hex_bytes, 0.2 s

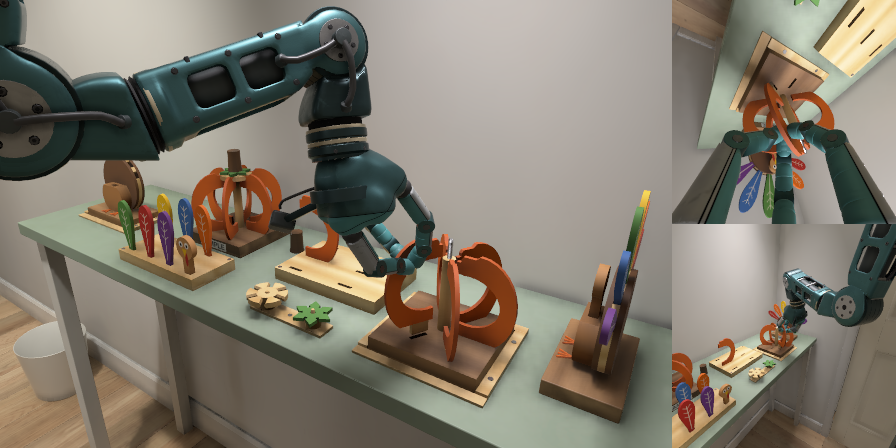R 79 246 497, 52 82 25, 44 -51 74, 0, tips 0 -6 150, 11 6 152, -5 3 151. Base. Camera 381, 0 37 93, 100 1 0

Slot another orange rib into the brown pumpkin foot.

8157E485B7F6818812DCA800800800800800800800800800800800800
